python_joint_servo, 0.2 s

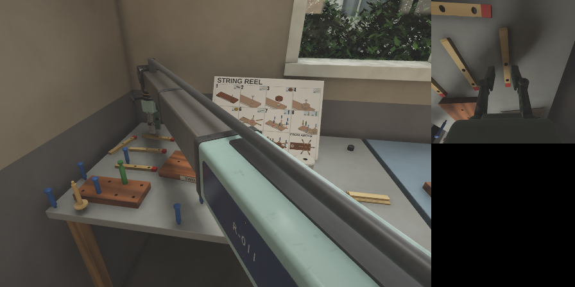R joints 58 89 267 269 0 -89 -48, 582 -840 56, -1 0 -100, -16 -99 0, 33. Torso joints 558. Base. Camera 192 23 494, 13 -86 -49, -99 -15 0
arm.servo_j([1.006, 1.546, 0.267, 0.269, -0.003, -1.551, -0.844])
arm.gripper.move(0.033)
torso.move(0.558)
base.move(0.000, 0.000, 0.000)

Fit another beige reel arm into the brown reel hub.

arm.servo_j([0.993, 1.543, 0.275, 0.278, 0.000, -1.539, -0.887])
